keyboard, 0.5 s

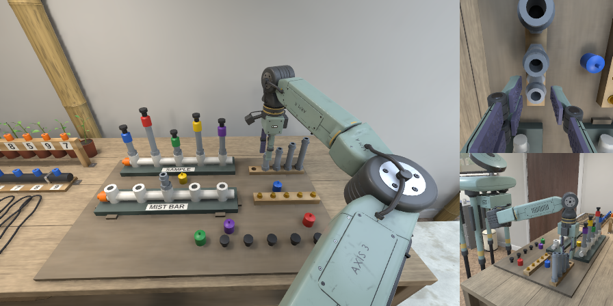R 132 383 546, 0 100 0, 2 0 -100, 35. Base. Head 0 35. Camera 489, 0 58 82, 100 0 0

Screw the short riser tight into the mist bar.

> x20
